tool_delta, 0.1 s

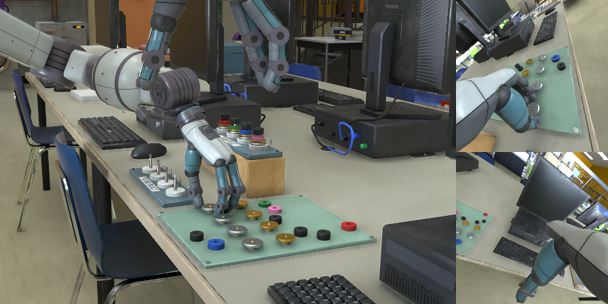R -22 86 750, 0 100 0, 98 0 20, 119, tips 21 -14 152, 30 130 154, 6 130 155. L -33 408 1261, 0 100 1, -79 0 62, 42, tips 21 -27 153, 34 -89 155, 9 -89 154. Base. Camera 428, 0 23 97, 100 -1 0

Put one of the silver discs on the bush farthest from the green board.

R500500500 L500500502500500500496t500496500i500503500m500503500 B500500500
